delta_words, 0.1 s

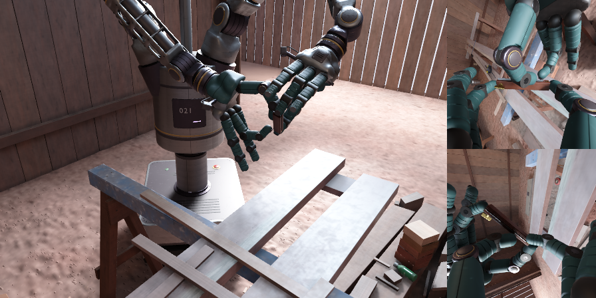R 148 428 994, 79 36 -49, -30 93 20, 22, tips 0 -26 208, 37 164 207, 0 23 211, -37 164 207. L 165 393 968, -59 64 -49, 12 67 73, 133, tips 0 86 232, 37 -124 232, 0 -75 234, -37 -125 232. Camera 1393, 0 45 89, 100 0 0

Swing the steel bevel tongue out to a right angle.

R right 0 tipaway 0 close 2t500503500i500500499m500498500r500500499 L left 2 up 1 away 1 tipaway 0 close 15t500469499m500547494r500500500
